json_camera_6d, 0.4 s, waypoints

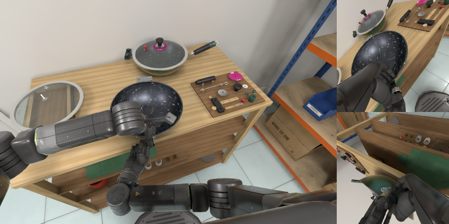R -86 99 633, 14 -96 24, 12 26 96, 0, tips 17 37 105, 19 56 108, 7 44 76, -10 41 68, -21 40 61. L -62 98 609, 10 77 64, 0 64 -77, 43, tips 15 -17 124, 21 -77 125, 4 -72 125, -12 -72 122, -27 -71 109. Base. Head -10 52. Camera 631, 0 -61 -79
{"right": {"position": [-0.086, 0.099, 0.633], "rotation": [0.983, 0.111, -0.148, 0.115, 0.256, 0.960], "gripper": 0.000, "thumb": [0.017, 0.037, 0.105], "index": [0.019, 0.056, 0.108], "middle": [0.007, 0.044, 0.076], "ring": [-0.010, 0.041, 0.068], "little": [-0.021, 0.040, 0.061]}, "left": {"position": [-0.062, 0.098, 0.609], "rotation": [0.995, -0.079, -0.067, -0.001, 0.639, -0.769], "gripper": 0.043, "thumb": [0.015, -0.017, 0.124], "index": [0.021, -0.077, 0.125], "middle": [0.004, -0.072, 0.125], "ring": [-0.012, -0.072, 0.122], "little": [-0.027, -0.071, 0.109]}, "base": [0.000, 0.000, 0.000], "head": [-0.174, 0.909]}

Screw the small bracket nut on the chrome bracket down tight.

{"right": {"position": [-0.086, 0.098, 0.632], "rotation": [0.983, 0.112, -0.147, 0.114, 0.256, 0.960], "gripper": 0.003, "thumb": [0.016, 0.034, 0.105], "index": [0.020, 0.061, 0.108], "middle": [0.007, 0.044, 0.075], "ring": [-0.010, 0.041, 0.067], "little": [-0.021, 0.040, 0.061]}, "left": {"position": [-0.062, 0.099, 0.610], "rotation": [0.995, -0.079, -0.068, -0.002, 0.636, -0.771], "gripper": 0.028, "thumb": [0.015, -0.029, 0.123], "index": [0.021, -0.072, 0.125], "middle": [0.004, -0.068, 0.125], "ring": [-0.012, -0.070, 0.122], "little": [-0.027, -0.071, 0.109]}, "base": [0.000, 0.000, 0.000], "head": [-0.174, 0.909]}
